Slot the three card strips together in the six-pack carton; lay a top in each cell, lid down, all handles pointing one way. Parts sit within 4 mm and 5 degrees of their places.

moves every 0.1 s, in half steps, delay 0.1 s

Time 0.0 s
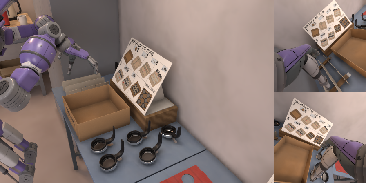C532 R445622488500600500596500527096t515488623i521606624m504606625r487607622e401608417 L409639568500600500404500473096t515512623i521394624m504394625r487393622e352616625

hold
R500500502
R496502506504500502500
R491506516508498506500
R483510527513496511500e502500504
R476512539519496517500e502496504
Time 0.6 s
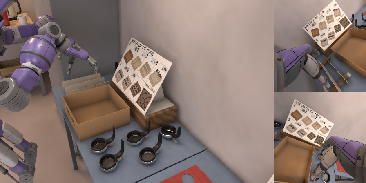C532 R444622490498600503596501527096t515488623i521606624m504606625r487607622e401608417 L409639568500600500404500473096t515512623i521394624m504394625r487393622e352616625

R468512550525496523500e502496504
R461512558529496529500e502498502
R453508562534498534500e502500504
R443502569538500542500e502502504
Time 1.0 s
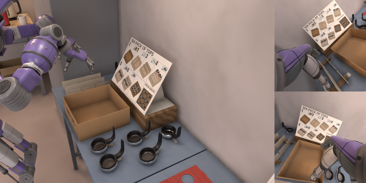C532 R437625501482596520594512531096t515488623i521606624m504606625r487607622e402607418 L409639568500600500404500473096t515512623i521394624m504394625r487393622e352616625

R435494573540502548500e502500502
R431486575543506558500e504500504
R429472573543510568500e504502506
R431458573544516578500e504502506
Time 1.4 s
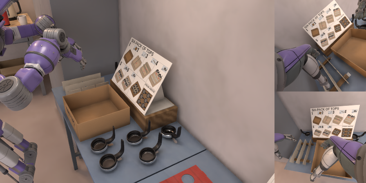C532 R422623518451574546587534536096t515488623i521606624m504606625r487607622e403607419 L409639568500600500404500473096t515512623i521394624m504394625r487393622e352616625

R441446567542520584500e504502508
R455438562538522594500e504502506
R473426557537528604500e504500506
R498424550531532611500e504502506
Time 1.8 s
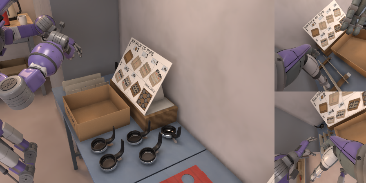C532 R408609534430516569558569542096t515488623i521606624m504606625r487607622e404608421 L409639568500600500404500473096t515512623i521394624m504394625r487393622e352616625

R524430543526534617500e504504506
R550444536522536619500e504502508
R573464529516538625500e504502508
R591484522514538629500e504502508
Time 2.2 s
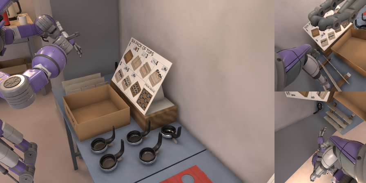C532 R414592544466452581500586551096t515488623i521606624m504606625r487607622e405608423 L409639568500600500404500473096t515512623i521394624m504394625r487393622e352616625

R601502515512540630500e506500510
R605518509510542630500e506498510
R600526501512544628500
R588530494514544625500
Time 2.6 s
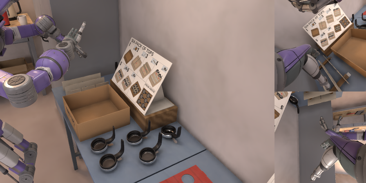C532 R438592547544449574446551567096t515488623i521606624m504606625r487607622e406608425 L409639568500600500404500473096t515512623i521394624m504394625r487393622e352616625

R572544491514544621500e509494514
R549552488512542618500e511494520
R525560485507540610500e509494518
R503564484503538602500
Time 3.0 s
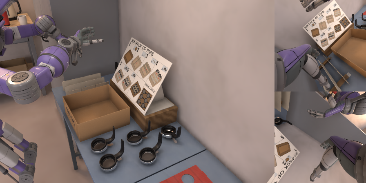C532 R456603544587509548452491587096t515488623i521606624m504606625r487607622e408607428 L409639568500600500404500473096t515512623i521394624m504394625r487393622e352616625

R485568483501538598500
R471568481496534588500
R457562480494532580500
R451552478491530572500
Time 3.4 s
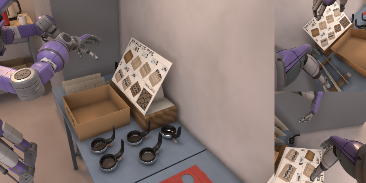C532 R453620540569568526494470595096t515488623i521606624m504606625r487607622e410605432 L409639568500600500404500473096t515512623i521394624m504394625r487393622e352616625

R447544480489526565500
R447534480487522555500
R451528480486518547500
R455520482488516539500
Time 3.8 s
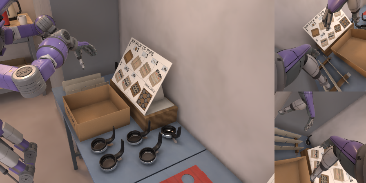C532 R440631535532594509526482595096t515488623i521606624m504606625r487607622e411604434 L409639568500600500404500473096t515512623i521394624m504394625r487393622e352616625

R463514486489512531500e504502510
R473508489491508520500e504504508
R484506491493506514500
R492502496
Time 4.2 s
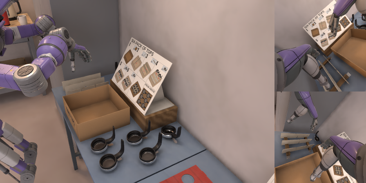C532 R431635531509600499537497593096t515488623i521606624m504606625r487607622e412604436 L408639568500600500404500473096t515512623i521394624m504394625r487393622e352616625

hold
hold
hold
B501499503
B502496512
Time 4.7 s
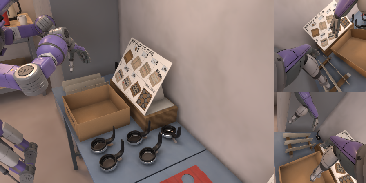C532 R430635530506600498538500592096t515488623i521606624m504606625r487607622e412603436 L409639568500600500404500473096t515512623i521394624m504394625r487393622e352616625

B505491526
B508486541
B511481554
B513478563
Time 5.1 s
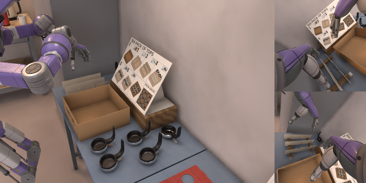C532 R430635536506600498532500595096t515488623i521606624m504606625r487607622e420603441 L406639572500600500406500466096t515512623i521394624m504394625r487393622e346616625

B514476570
B514476572
B514477571
R500500500 B514478566
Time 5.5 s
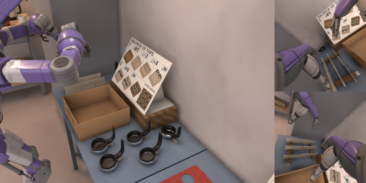C532 R431635551506600499511500599096t515488623i521606624m504606625r487607622e440603456 L400639582500600500415500448096t515512623i521394624m504394625r487393622e330616621

B512480561
B510483552
B508487539
B505491524
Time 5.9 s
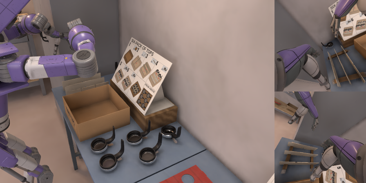C532 R429635565506600500493500600096t515488623i521606624m504606625r487607622e455603473 L393639590500600500426500433096t515512623i521394624m504394625r487393622e317616616

B502496510
hold
hold
hold
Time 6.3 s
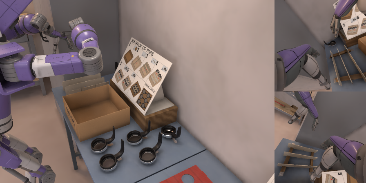C532 R428635569506600501488500599096t515488623i521606624m504606625r487607622e459603478 L391639591500600500429500430096t515512623i521394624m504394625r487393622e314616614

hold
hold
R510526508500492502500t500505501i500495501m500494500r500494500
R523556519500482502500t500511501i500489501m500489500r500489500
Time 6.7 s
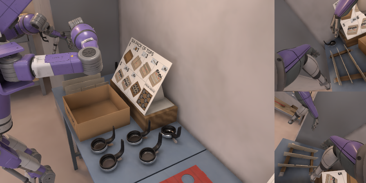C532 R428635569506600501488500599096t515488623i521606624m504606625r487607622e458604478 L391639591500600500429500430096t515512623i521394624m504394625r487393622e314616614

R535586528498474504500t500511501i500488501m500488500r500488500
R546608536498468506500t500513500i500488500m500488500r500488500
R546622536498466506500t500512500i500489500m500488500r500488500
R540624532500468504500t500512500i500489500m500488500r500488500e485560531
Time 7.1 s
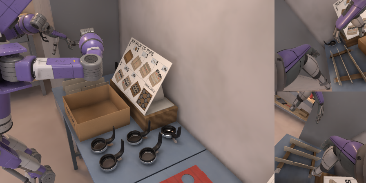C532 R435652574503600500471500596077t515501624i521592626m504593625r488593622e458614480 L391639591500600500429500430096t515512623i521394624m504394625r487393622e314616614

R533626526500474502500t500513500i500489500m500488500r500488500e482556533
R525618519500482500500t500511500i500489500m500488500r500488500e479556531
R515594511500490500500t500510500i500488500m500488500r500488500e483546521
R506562506500496500500t500509500i500488500m500488500r500488500e488530511
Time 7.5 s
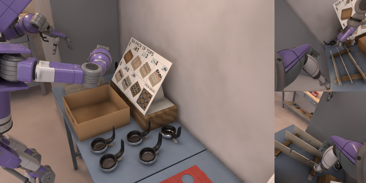C532 R443679580500600500453500588046t515516624i521577626m504577625r488578622e454627487 L391639591500600500429500430096t515512623i521394624m504394625r487393622e314616614

R502532500t500509500i500494500m500495500r500495500e494514504
R500510500t500503500i500496500m500496500r500496500
Rt500504500i500498500m500498500
Rt500502499i500496499
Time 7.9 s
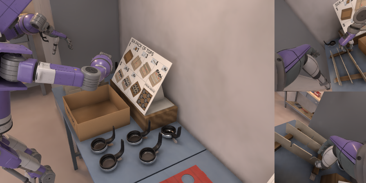C532 R443688581500600500451500587026t515526625i521567626m504568625r488568622e452631489 L391639591500600500429500430096t515512623i521394624m504394625r487393622e314616614

R500502500t500502500i500497500m500498500r500498500
R498514500t500504500i500495500m500495500r500495500
R498528498i500496500m500495500r500495500
R498534498t500504500i500494500m500495500r500495500
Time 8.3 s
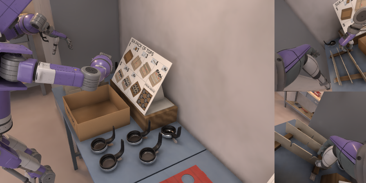C532 R443689581500600500451500587020t515528624i521563626m504564626r488564622e452632489 L391639591500600500429500430096t515512623i521394624m504394625r487393622e314616614

R500532500t500504500i500495500m500495500r500495500
R500518500t500504500i500495500m500495500r500495500
Rt500504500i500494500m500494500r500494500
Rt500505500i500494500m500494500r500494500
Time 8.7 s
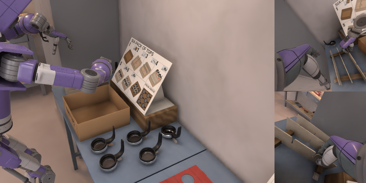C532 R443695581500600500451500587008t515533624i521556626m504557626r488558622e451635489 L391639591500600500429500430096t515512623i521394624m504394625r487393622e314616614

Rt500505500m500495500r500495500
Rt500505500
R500502500t500503499i500496499m500499499r500494500
Rt500508497i500494498m500498498r500498499
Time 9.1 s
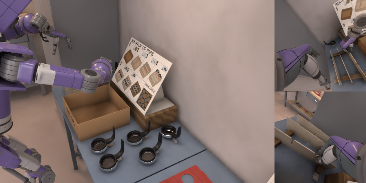C532 R443695581500600500451500587001t515537625i521552626m504552626r487552622e451635489 L391639591500600500429500430096t515512623i521394624m504394625r487393622e314616614

Rt501509496r500497499
Rt501512496i499494498m500497499r501497499
Rt501511497r501498499
Rr501497499
hold
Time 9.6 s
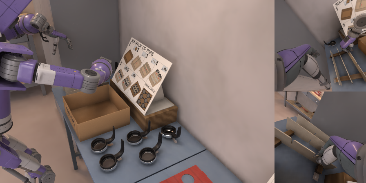C532 R443695581500600500451500587000t515537624i521550626m504551625r487550623e451635489 L391639591500600500429500430096t515512623i521394624m504394625r487393622e314616614

R500496500500500502500 L502502500500498500500t500498501i500502501m500503500r500503500
R502474502493500514500 L508514504500482500500t500492501i500508501m500508500r500509500
R506444504485500527500 L514532509500464500500t500489501i500511501m500512500r500512500e530490501
R506410504483500531500 L525550513500444500500t500488500i500513500m500512500r500512500e548472500
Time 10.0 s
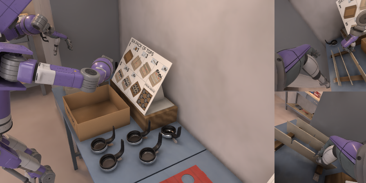C532 R443692581493600496451500587000t515537625i521550626m504551625r488550622e451634490 L392641592500600500436500423092t515507624i521400626m504399625r488399622e316617614

R506390498485500527500 L531560517500430500500t500488500i500511500m500512500r500512500e568466495
R511376481491504514500 L533566518500422500500t500488500i500511500m500512500r500512500e580468488
R518374457496506504500 L533572518500418500500t500486500i500512500m500512500r500512500e587470482
R528394423500512500500 L535578518502418500500t500487500i500511500m500512500r500512500e589474476
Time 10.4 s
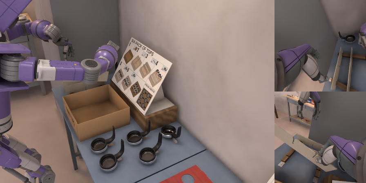C532 R444667578478597488452500588000t516537625i521551626m504551625r488549622e452625494 L399655596500600499484499401061t515492624i521415626m504415625r488415622e329611613

R539428396500516500500 L533586516502420500500t500489500i500512500m500512500r500512500e587484470
R546458378500518502500 L529602515500428500500t500491500i500512500m500512500r500512500e580498466
R548484370498518502500e506486366 L523612513500444500500t500491500i500506500m500507500r500505500e565528467
R548498370498518502500e492486368 L514592509502466498500t500493500i500506500m500505500r500505500e539544476
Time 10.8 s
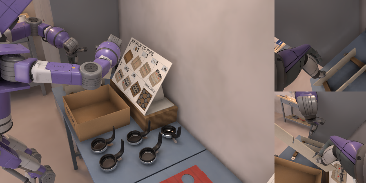C532 R453653555476597491463500593000t516537625i521551626m504551625r488549622e459618471 L406676599499600499539500408033t515478624i521431626m504430625r488430622e348607606

R550506369500520500500 L506568506502484498500t500497500m500503500r500503500e519538485
R544518380500518500500 L500532500t500501500i500502500m500501500r500503500
R541528390498516500500 L498510500t500495499i500504499m500503499
R528536425498510502500m500499500r500499499 Lt500498500i500501500m500501500
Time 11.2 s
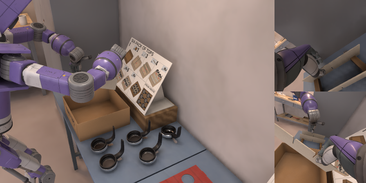C532 R463655528475597495477499597000t516537625i521551626m504551625r488549622e455615443 L407688600500600500549500413025t515474624i521434626m504433625r488434622e354615602

R516540457498506500500 Lt500497500i500502500m500501500
R507528482 Lt500501500i500499500
R502510496500500500500 L500500500t500501500i500499500
R500502500
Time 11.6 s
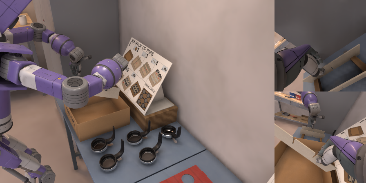C532 R466662519475597495481500598000t515537625i521551626m504551626r488549622e451615434 L407688600500600500549500413021t515471624i521436625m504435625r488434622e354615603

hold
R500502500500500498500 L500502500t500498500i500503500m500503500r500503500
R496508500501500486500 L498516498t500496500i500505500m500505500r500505500
R492518498503500472500 L496530498500498500500t500496500i500505500m500505500r500505500
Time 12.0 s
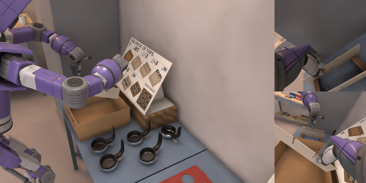C532 R466662519477597495481500598000t515537625i521551626m504551626r488549622e451615434 L407688600500600500549500413020t515471624i521436625m504436625r488435622e354615603

R492534500505496470500 L496536500t500496500i500505500m500505500r500505500
R492548504505490476500 L500530500t500496500i500505500m500505500r500505500
R492556510503480486500 L500518500t500496500i500505500m500505500r500505500
R493558516502470494500 L502506500t500496500i500506500m500505500r500505500
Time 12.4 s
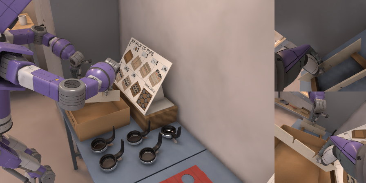C532 R465671520496600498476501597000t516537625i521551626m504551626r488549622e449615430 L406695600500600500549500413008t515466624i521443626m504443625r488442622e354619602

R493554518500464500500 Lt500496500i500506500m500505500r500505500
R491554518500464502500e516526545 Lt500496500m500505500r500505500
R493556518500468500500 Lt500499500i500502499m500501500r500505500
R497558514500476500500 Lt500495498i500504498m500500499r500506500
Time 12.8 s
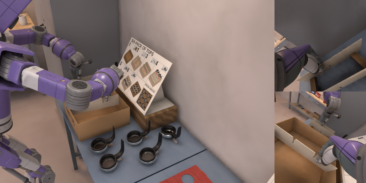C532 R464683524497600497452501588000t516537625i521551626m504551626r488549622e452621438 L406695600500600500549500413001t515463625i521448626m504448626r487448622e354619602

R498554506500486500500 Lt501491497i500505498m500501499r500502499
R498544500 Lm500502499r500503499
R500534500 Lt501490497
R500524500
